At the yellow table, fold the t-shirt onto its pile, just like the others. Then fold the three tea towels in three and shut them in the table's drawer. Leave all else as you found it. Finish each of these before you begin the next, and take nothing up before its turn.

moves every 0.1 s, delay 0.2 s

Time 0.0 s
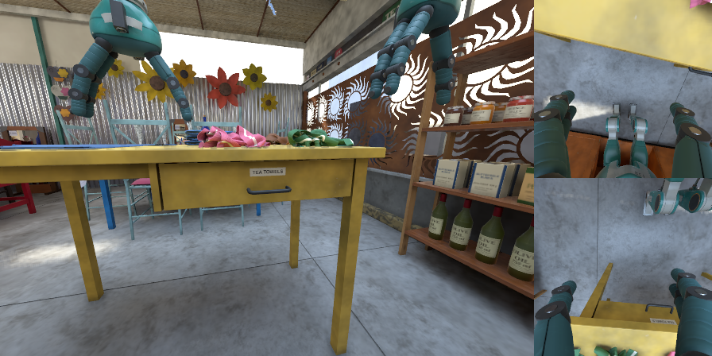C511 R556481326500600500407500463126t500425646i512574647m488574647e619446293 L444485331500600501593500538126t500575645i512426647m488426647e397439275 E478512

hold
R500499500 L500498500
R500495500e500497500 L500494500e500499501
R500489499e500492500 L500489500e501497501
R500485499e500487500 L501485499e501492500
R500481500e500484500 L500481499e502487499
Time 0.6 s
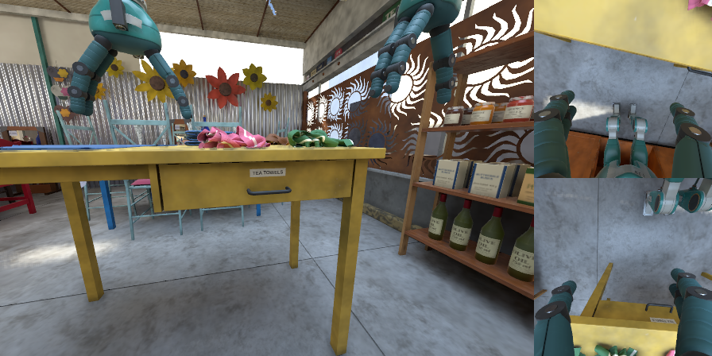C511 R556480325500600500407500463126t500425646i512574647m488574647e619447293 L444484331500600501593500538126t500575645i512426647m488426647e397441275 E478512

R500477500e499482500 L500477500501500500500e503485499
R500478500500500500500e499483500 L500478500e503486499
R500480500e499484500 L500480500e503486500
R500483500e500483499 L500483500e503486500
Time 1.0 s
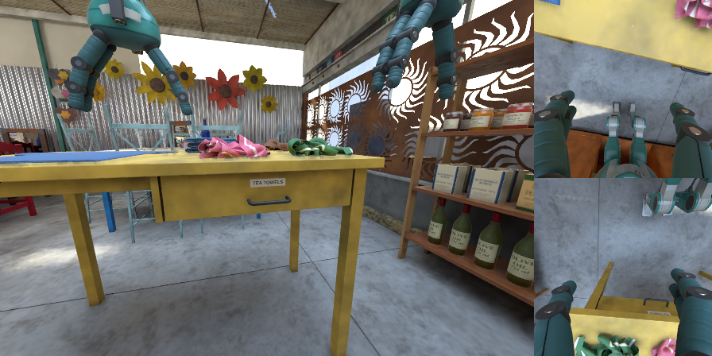C511 R556478325500600500407500463126t500425646i512574647m488574647e619446293 L444482331500600502593499538126t500575645i512426647m488426647e398442274 E478512

R500483500e500481498 L500482500e503484499
R500482500e500481498 L500482500e503483499
R500482500501500500500e500482498 L500482500e503484499
R500483500e500482498 L500484500e502485499
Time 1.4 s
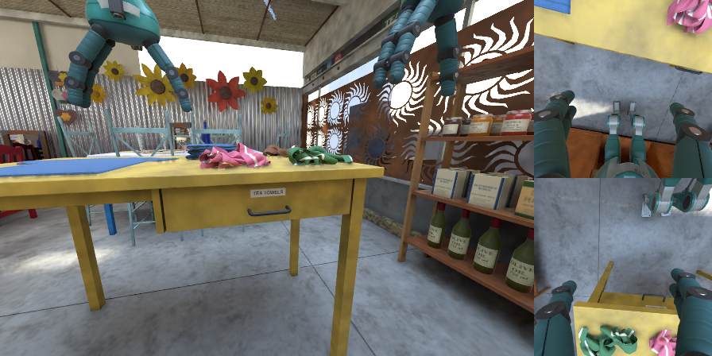C511 R557477324500600500407500463126t500425646i512574647m488574647e619446292 L444481330500600501593499538126t500575645i512426647m488426647e399443273 E478512

R500483500e500481498 L500483500e502484499
R499480500e500479498 L500480500e503482498
R500479500e500478498 L500479500e503480498
R500481500e500478497 L500480500e503481498
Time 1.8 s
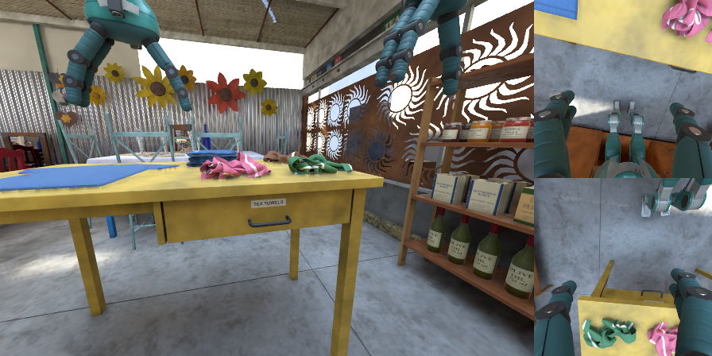C511 R557477324500600501407500463126t500425646i512574647m488574647e619445290 L445481330500600501593499538126t500575645i512426647m488426647e401443272 E478512

R500481500e500477496 L500481500e503481498
R500479500e500475496 L500478500501500501500e504479497
R500479499e501474495 L500479500e504478497
R500479499e501473494 L501478500e504477496
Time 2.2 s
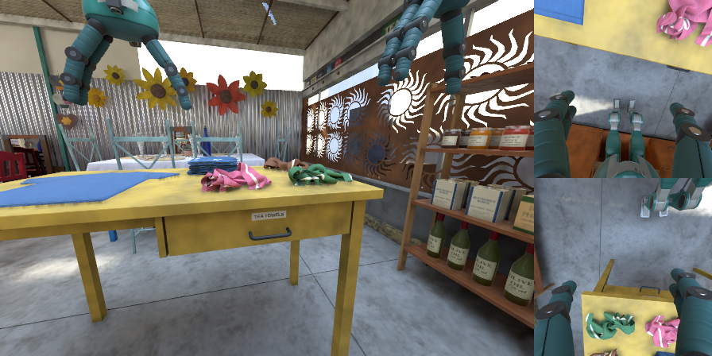C511 R557477323500600501407500463126t500425646i512574647m488574647e619445288 L445481328499600502593500538126t500575645i512426647m488426647e403444270 E478512

R500478500501500501500e501471493 L500478500e505476495
R500477500e500468492 L500477500e505475494
R500476499e499464490 L500476499e507474493
R500476499e498462489 L500476499e508474493
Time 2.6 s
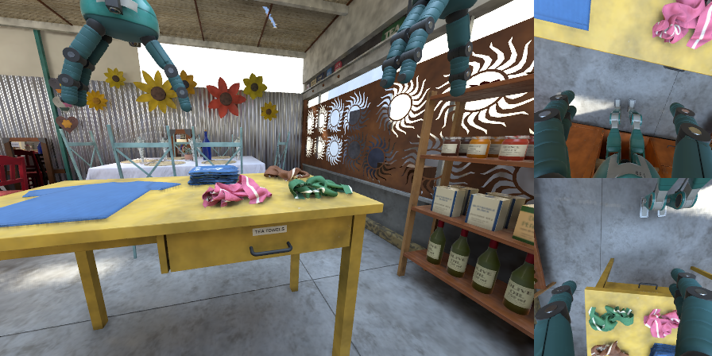C511 R558479321499600502407500463126t500425646i512574647m488574647e620442284 L446482327499600502593500538126t500575645i512426647m488426647e406444266 E478512

R500479500e498463488 L500479500e509476492
R500480500e496462488 L501480500e510477492
R500482500e495463487 L500482500e511479492
R499484500500500500500e494463487 L500486500e512482492
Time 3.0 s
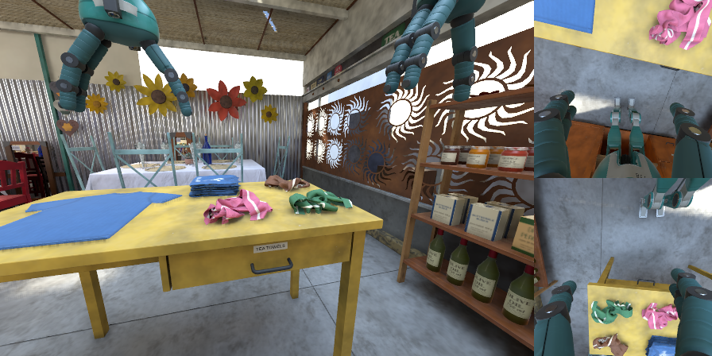C511 R559481320499600502407500463126t500425646i512574647m488574647e619438277 L446484326499600502593500538126t500575645i512426647m488426647e410445262 E478512

R499489500499500500500e491462486 L499490501e515485491
R499494501e489463486 L499495501499500499500e517489492
R500499502499500499500e490475491 L500501502e512496496
R500503502 L500507501
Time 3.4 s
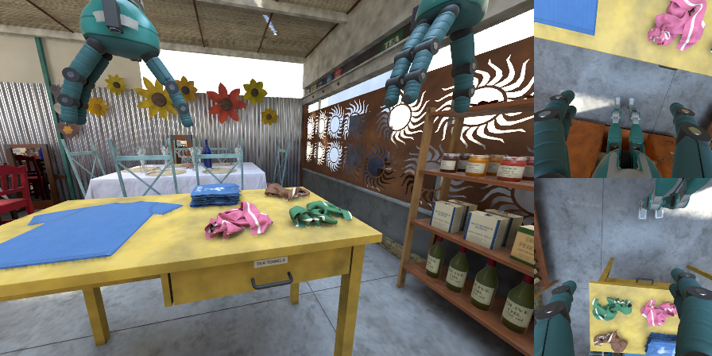C511 R559487319499600501407500463126t500425646i512574647m488574647e616433270 L446491325500600502593499537126t500575645i512426647m488426647e417449258 E478512

R500502502499500500500 L499505501
hold
R500496498
L501496498500500500500
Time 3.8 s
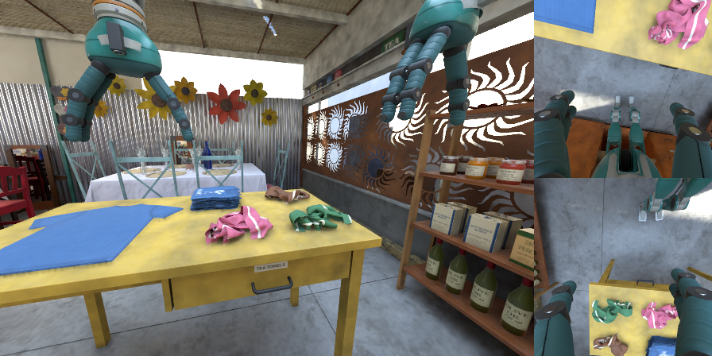C511 R559489320500600499407500463126t500425646i512574647m488574647e614431270 L446494326500600501593499538126t500575645i512426647m488426647e418451258 E478512

E508509
E530532
E557561
E576581
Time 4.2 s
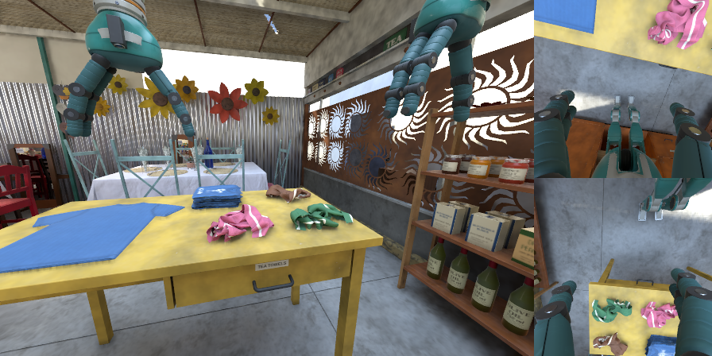C514 R562488317500600499406500467126t500425646i512574647m488574647e616430266 L450493327501600500594499534126t500575645i512426647m488426647e419450261 E480514

E575581
R500499500 L500499500 E554558
hold
hold
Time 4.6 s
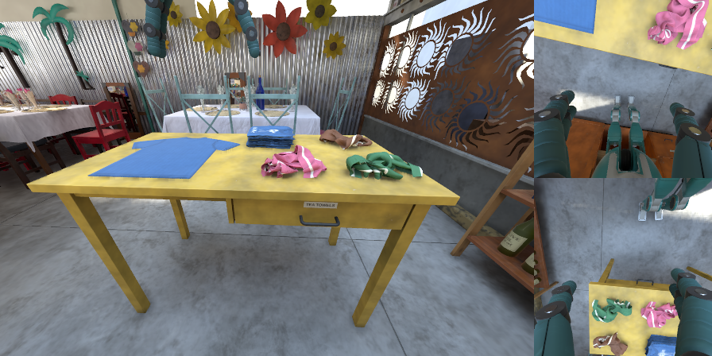C532 R586481296500600499400500496126t500425646i512574647m488574647e622424231 L482485339501600500600499505126t500575645i512426647m488426647e433443284 E498532

hold
hold
hold
hold
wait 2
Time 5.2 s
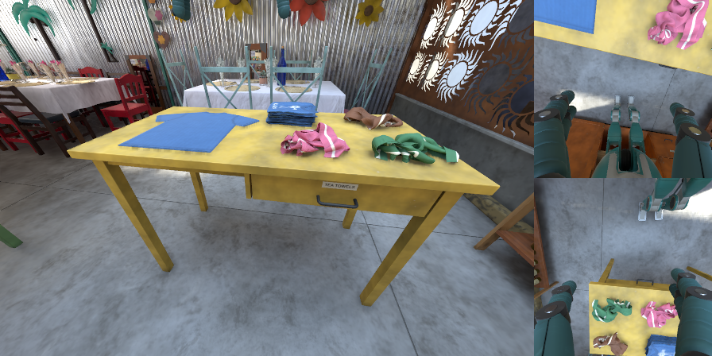C535 R588480293500600499400500500126t500425646i512574647m488574647e622423226 L486485340501600500600499500126t500575645i512426647m488426647e435442287 E500535

R500500501501500500500
R500500503503500500500
R500500506505500501500
R499500508506500502500e501499496
R499500509507500502500e501499495
R499500511508500502500e502500494
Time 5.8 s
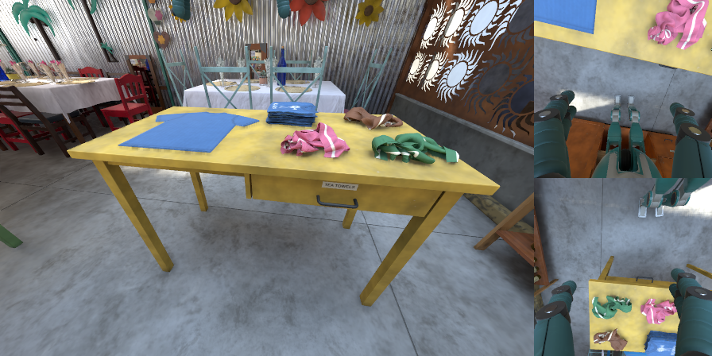C535 R588480295499600505400499500126t500425646i512574647m488574647e622423225 L486485340501600500600499500126t500575645i512426647m488426647e435442287 E500535

R499501513510500503500e503502494
R498498516512500504500e504502492
R497497517513500504500e505503492
R496497518514499505500e505504493
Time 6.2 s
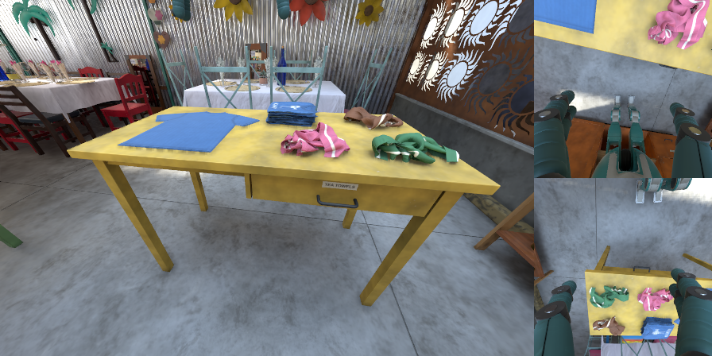C535 R587480301494598520400494500126t500425646i512574647m488574647e623423222 L486484340501600500600499500126t500575645i512426647m488426647e435442287 E500535

R495496519515499505500e506504490
R493494520516499506500e506505491
R491492520518498507500e507507491
R490489520519497508500e507508491
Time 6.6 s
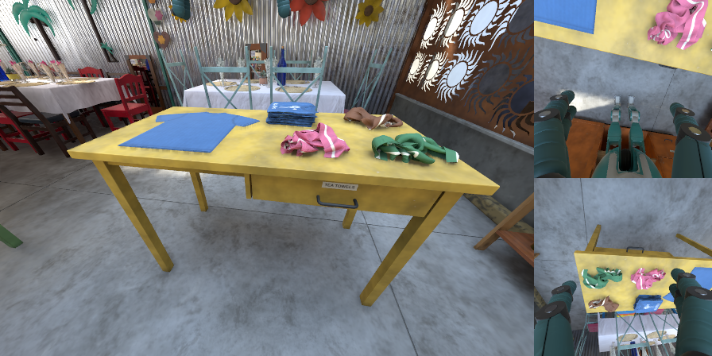C535 R585478310486590541401487496126t500425646i512574647m488574647e625425219 L486485340501600500600499500126t500575645i512426647m488426647e435442287 E500535

R488486520519496508500e507508492
R485484519520495509500e507510494
R482480517521494510500e508511492
R479478514522493509500e507511494
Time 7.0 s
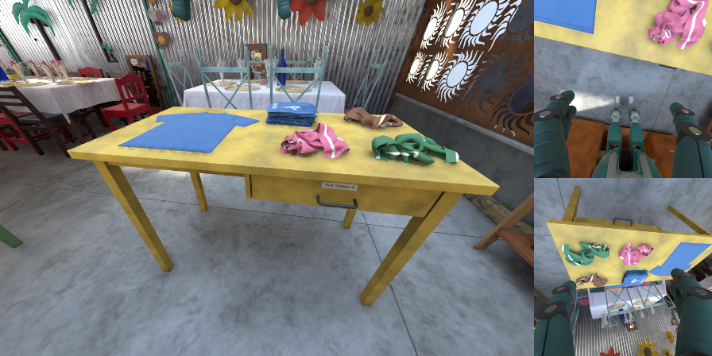C535 R580473318475575561403478487126t500425646i512574647m488574647e628428215 L486485340501600500600499500126t500575645i512426647m488426647e435442287 E500535

R476475511523491508500e507512496
R474470507526489506500e507512497
R472467502530486501500e505509497
R472469495531483493500e503505497
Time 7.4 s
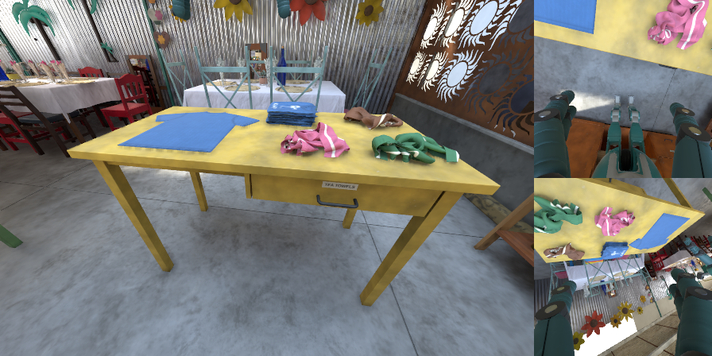C535 R569460325456543579410475464126t500425646i512574647m488574647e631432213 L486484340501600500600499500126t500575645i512426647m488426647e435442287 E500535

R475477491529484485500e501502498
R479482489528486479500
R483489488526488475500
R485493488526489473500
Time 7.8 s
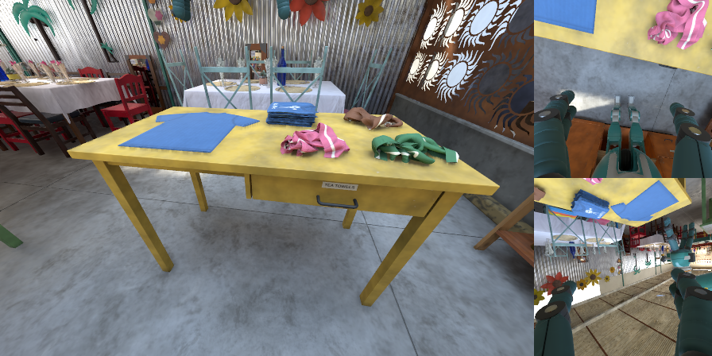C535 R558450322443519580419507441126t500425646i512574647m488574647e632433212 L486485340501600500600499500126t500575645i512426647m488426647e435442287 E500535

R487495488525489473500
R488497488525489472500
R487497487525489472500e497496497
R487497487526487473500
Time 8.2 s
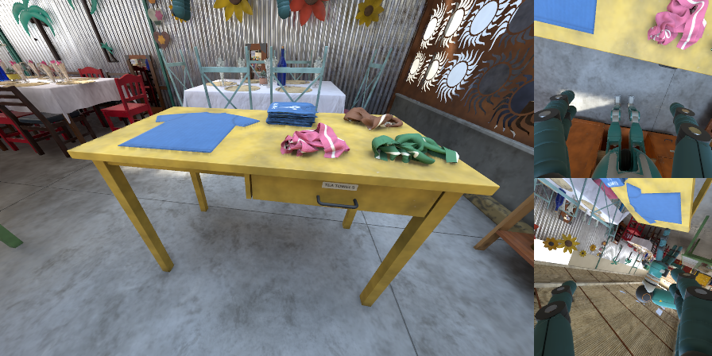C535 R552447316436513576444559442126t500425646i512574647m488574647e631431210 L486485340501600500600499500126t500575645i512426647m488426647e435442287 E500535

R486497485528485473500
R486498484528484475500
R485501483528481477500e507513505
R485503482528479478500e508519510
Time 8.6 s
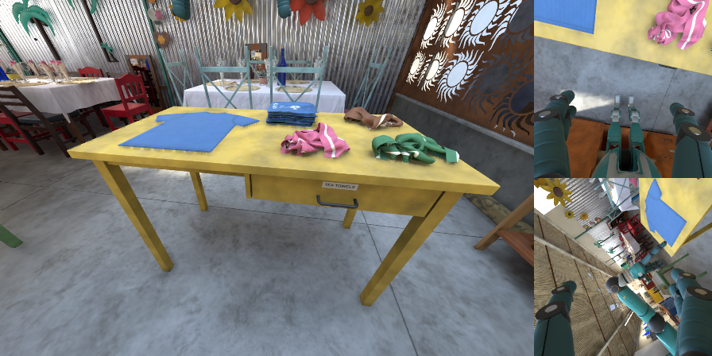C535 R546446310427512567484593466126t500425646i512574647m488574647e631432210 L486484340501600501600499500126t500575645i512426647m488426647e435442287 E500535

R485507481528476479500
R484513481527474480500
R483520482526472480500e506524528
R484526483525472479500e502521532
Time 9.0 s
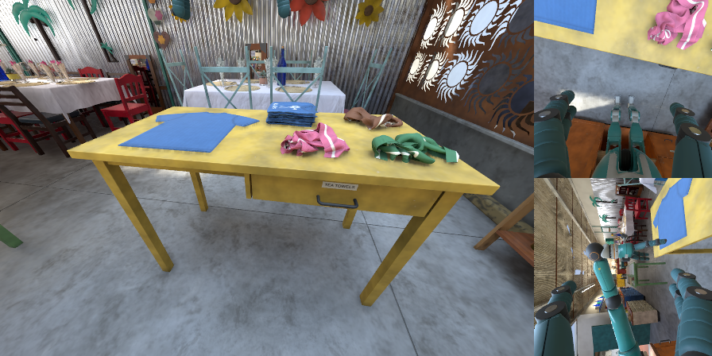C535 R539448301412515545521597509126t500425646i512574647m488574647e635441216 L486485340501600500600499500126t500575645i512426647m488426647e435442287 E500535

R485531485524471478500e499517535
R488535488522472478500e495514536
R491537491521473477500e492510536 L500501500
R495536494520474476500e490506534
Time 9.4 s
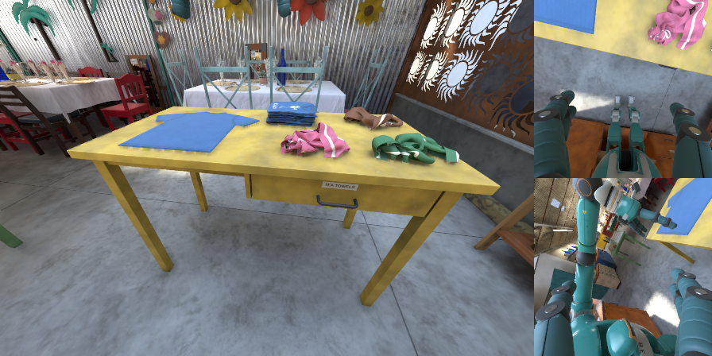C535 R532460294407533513535576554126t500425646i512574647m488574647e634448231 L486484340501600500600499500126t500575645i512426647m488426647e435442288 E500535

R499538498518475476500e487502534
R502536502516476477500e485498532
R505530505515478477500e484495529
R508528507514479476500e483494528
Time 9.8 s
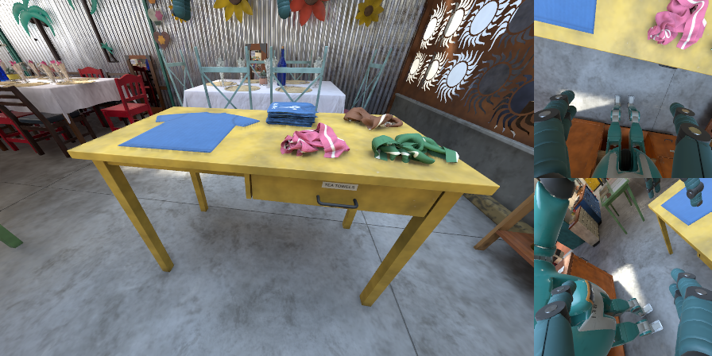C535 R531479291425566491526541588126t500425646i512574647m488574647e629450246 L486485340501600500600499500126t500575645i512426647m488426647e435442287 E500535

R510524509513481477500e482492525
R511518511512483478500e483490521
R512514513510485479500e483489519
R513511513509487481500e483490517
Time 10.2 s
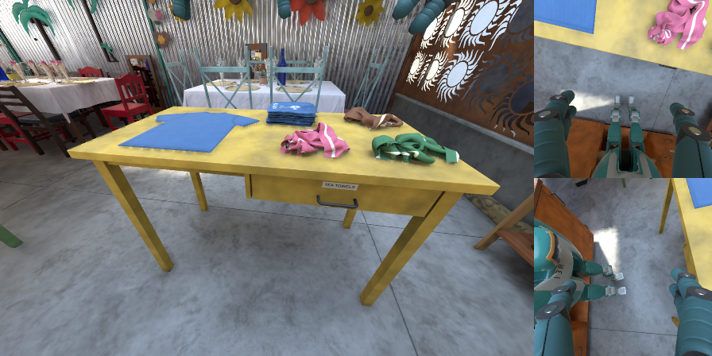C535 R536490295456589489507516598126t500425646i512574647m488574647e621447256 L486484340501600501600499500126t500575645i512426647m488426647e435442287 E500535

R512506513508488483500e485490514
R511504512507490484500e486491512
R510502511506492486500e487492510
R508499510505493488500e489492508
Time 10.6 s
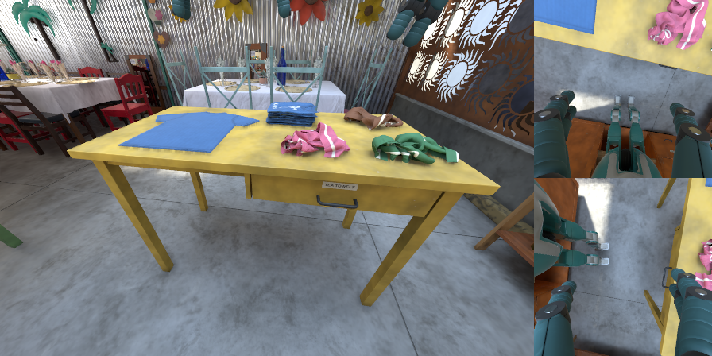C535 R542494300479598493493506600126t500425646i512574647m488574647e615442263 L486484340501600500600499500126t500575645i512426647m488426647e435442287 E500535

R507500508504495490500e490494507
R505500506503496492500e493496505
R504498504502497495500
R502500502501499498500
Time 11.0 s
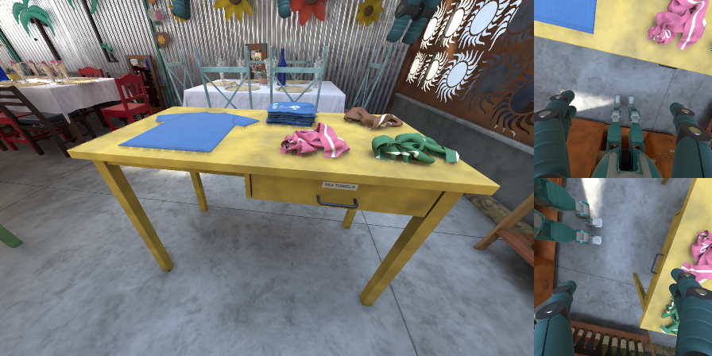C535 R546494304498600499484501599126t500425646i512574647m488574647e611440266 L486484340501600501600499500126t500575645i512426647m488426647e435442287 E500535

hold
hold
hold
B501501500
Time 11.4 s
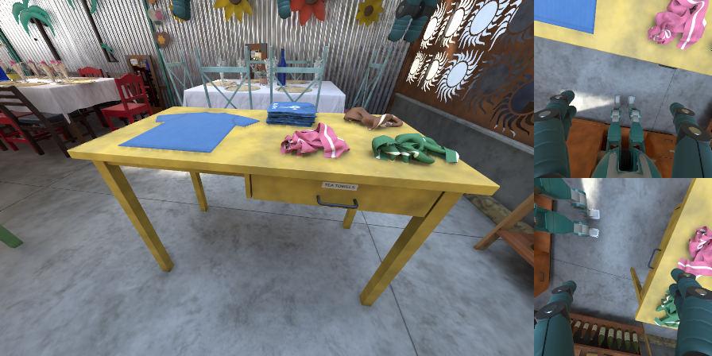C535 R547494305500600500483500598126t500425646i512574647m488574647e610440266 L486485340501600500600499500126t500575645i512426647m488426647e435442287 E500535

B502503499
B504506497
B507509495
B509512494
R499500501 B510514494
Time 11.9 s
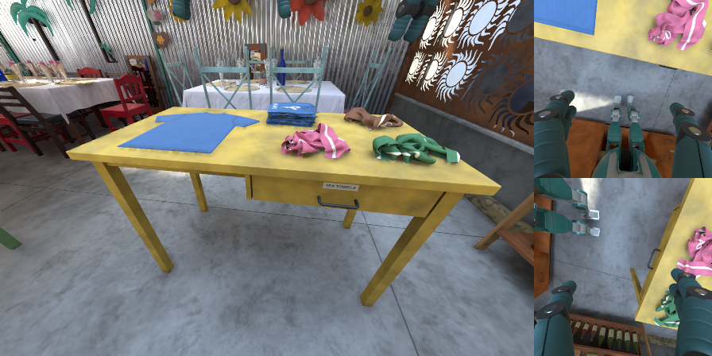C534 R547494305500600500483500598126t500425646i512574647m488574647e610440266 L486485340501600501600499500126t500575645i512426647m488426647e435442287 E500535

B512516493
B514519491
B516521490
B518524489
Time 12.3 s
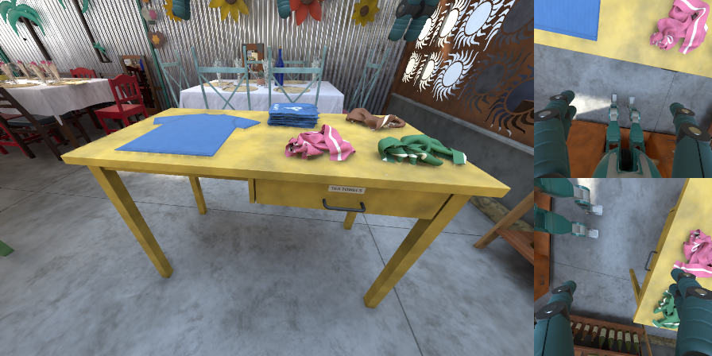C535 R546494305500600500483500599126t500425646i512574647m488574647e611440266 L486484340500600501600500500126t500575645i512426647m488426647e436442286 E500535

B519526488
B520528487
B522529486
B523531485
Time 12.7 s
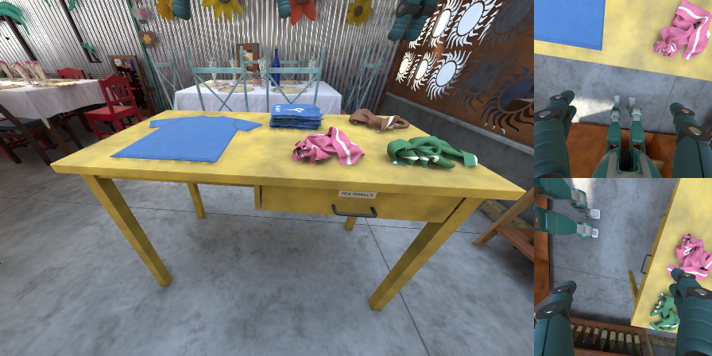C535 R546494305500600500483500599126t500425646i512574647m488574647e611440266 L486485340501600500600499500126t500575645i512426647m488426647e436442286 E500535

B525532484
B526534484
B527536483
B527537483
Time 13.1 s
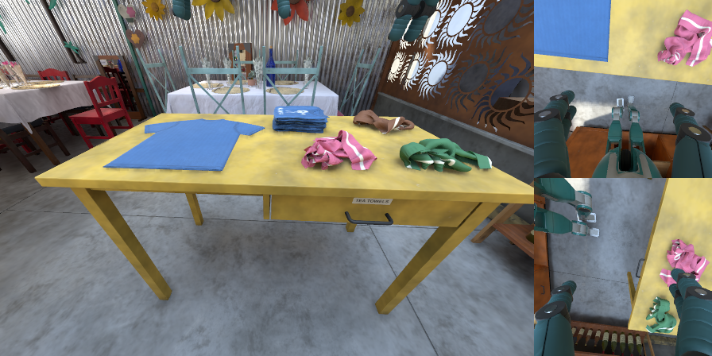C535 R546494305500600500483500599126t500425646i512574647m488574647e612440265 L486485340500600500600500500126t500575645i512426647m488426647e437442285 E500535

B528537482
B529538482
B530539482
B530540482
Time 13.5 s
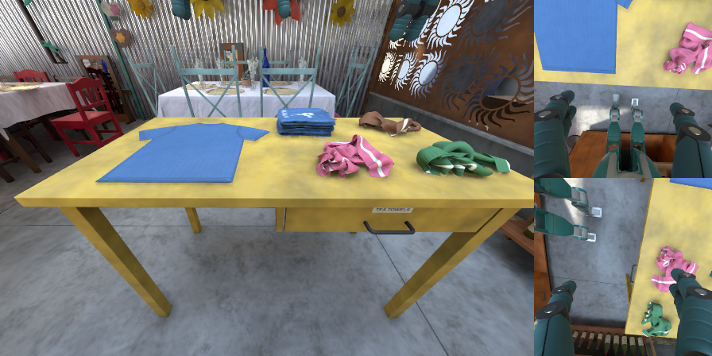C535 R546494305500600500483500599126t500425646i512574647m488574647e612440265 L486484340500600501600500500126t500575645i512426647m488426647e437442285 E500535

B529539481
B530539481
B530539481
B529539482
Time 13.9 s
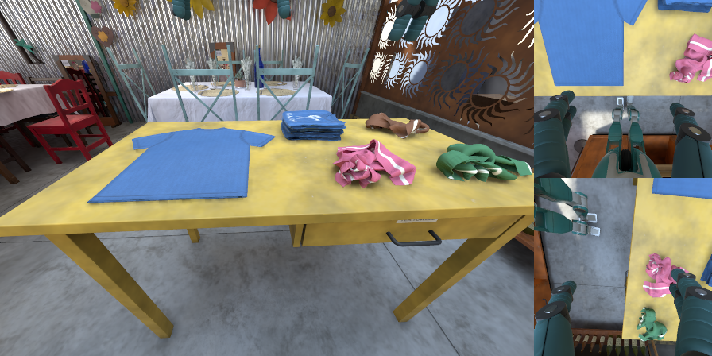C535 R546494305500600500483500599126t500425646i512574647m488574647e612440265 L486484340501600501600499500126t500575645i512426647m488426647e437442285 E500535

B529539482
B528538482
B527536483
B527535484
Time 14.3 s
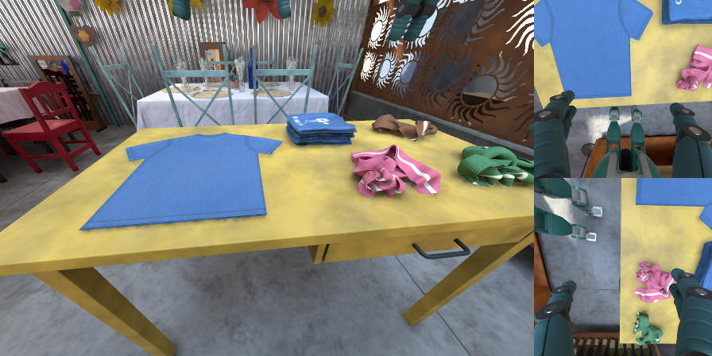C535 R546494305500600500483500599126t500425646i512574647m488574647e610440266 L486485340501600500600499500126t500575645i512426647m488426647e435442287 E500535

B526535484
B525533484
B524532485
B523530486
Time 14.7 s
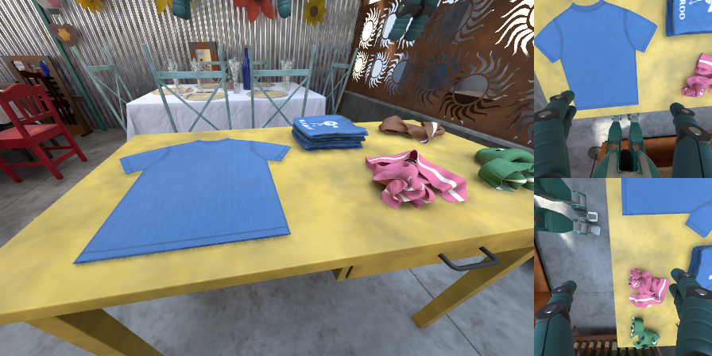C535 R546494305500600500483500599126t500425646i512574647m488574647e610440266 L486485340501600500600499500126t500575645i512426647m488426647e435442287 E500535

B521528487
B519526487
B517524488
B516521490
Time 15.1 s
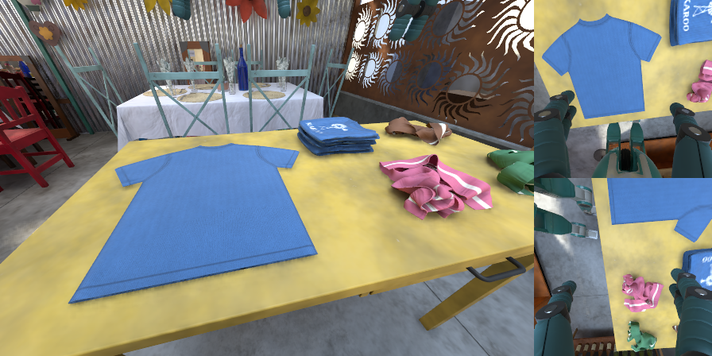C535 R546494305500600500483500599126t500425646i512574647m488574647e611440266 L486485340501600500600499500126t500575645i512426647m488426647e436442286 E500535

B515519491
B513517492
B511515493
B509512495
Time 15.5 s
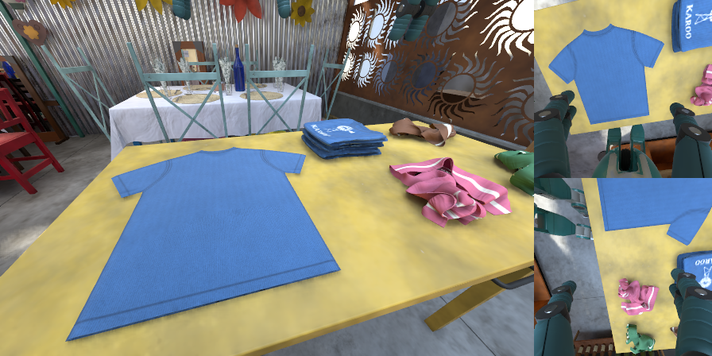C535 R546494305500600500483500599126t500425646i512574647m488574647e611440266 L486485340501600500600499500126t500575645i512426647m488426647e436442286 E500535

B506509496
B504506497
B503504498
hold
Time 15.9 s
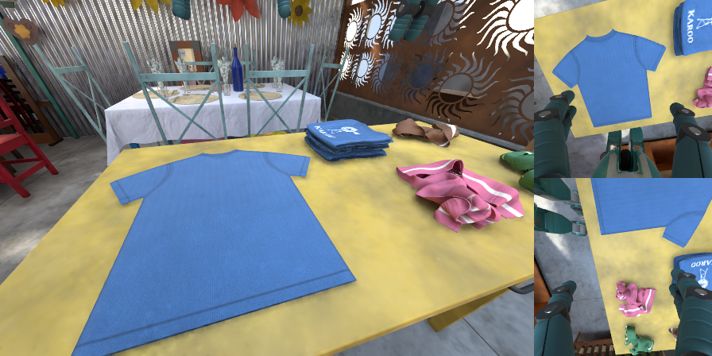C535 R546494305500600500483500599126t500425646i512574647m488574647e610440266 L486485340501600500600499500126t500575645i512426647m488426647e435442287 E500535

hold
hold
hold
hold
